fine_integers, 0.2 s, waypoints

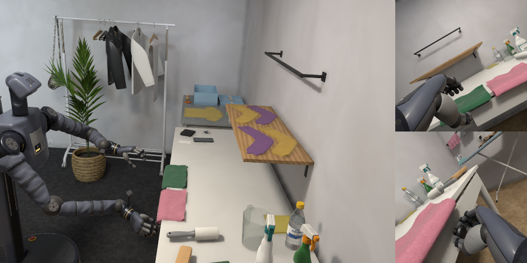R 753 -211 33, 95 12 -29, 12 -99 0, 24, tips 15 29 123, 22 65 124, 4 70 125, -12 66 122, -28 68 109. L 611 120 205, 67 -20 -72, -73 1 -68, 56, tips 15 -12 124, 21 -82 126, 4 -82 125, -12 -82 122, -27 -85 109. Base. Camera 876 -1574 1042, 3 94 -35, 100 -1 6
75322,-21109,3315,-24634,-1511,-18216,2399,1523,2851,12322,2150,6527,12446,396,6974,12461,-1206,6569,12167,-2783,6763,10912,61063,11974,20480,-17591,19180,-9031,5553,1495,-1155,12447,2086,-8198,12557,361,-8217,12535,-1224,-8232,12153,-2715,-8498,10912,0,0,0

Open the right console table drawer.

75169,-21536,3176,-24678,-1423,-18235,940,1941,6413,10711,2028,4739,11830,480,5802,12126,-1207,6508,12167,-2781,6654,10909,61015,11870,20493,-17586,19182,-9021,5488,1502,-1129,12447,2081,-8163,12557,362,-8234,12539,-1219,-8198,12155,-2727,-8439,10915,14,0,1
